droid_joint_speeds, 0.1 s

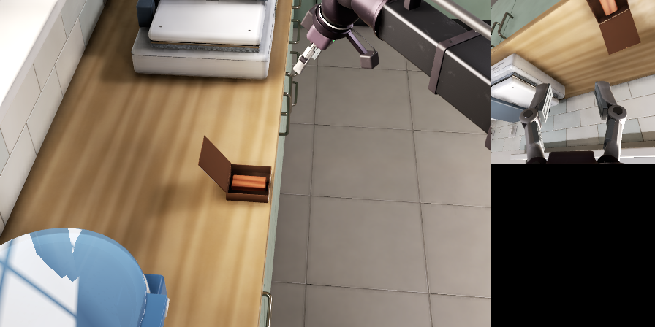R joints -36 100 106 10 -69 -26, 642 474 297, 20 35 -92, -87 49 0, 42. Torso joints 856. Camera -392 467 1057, 71 8 -70, 10 -99 -2

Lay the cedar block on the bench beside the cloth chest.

[-0.11, 0.014, 0.015, 0.30, 0.04, -0.60, 0.40, 0.003]
